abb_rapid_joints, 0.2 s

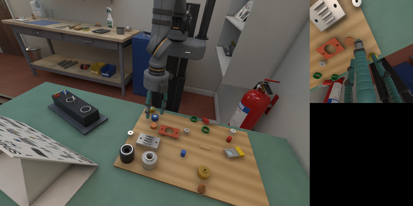R joints -13 18 44 131 -1 5 -19, 492 11 65, 1 0 -100, 21 -98 0, 69. Torso joints 888. Base. Camera 1008 124 507, -78 -16 -60, -26 96 8
MoveAbsJ [-13.2,18.4,43.6,131.4,-1.3,5.3,-18.5], vmax, fine, tool0;
g_MoveTo 68.6;
Set_torso [888.3];
Set_base [0.0,0.0,0.0];

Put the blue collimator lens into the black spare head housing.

MoveAbsJ [-14.0,18.4,44.5,132.2,0.0,3.7,-17.9], vmax, fine, tool0;
Set_base [0.0,-0.2,0.0];
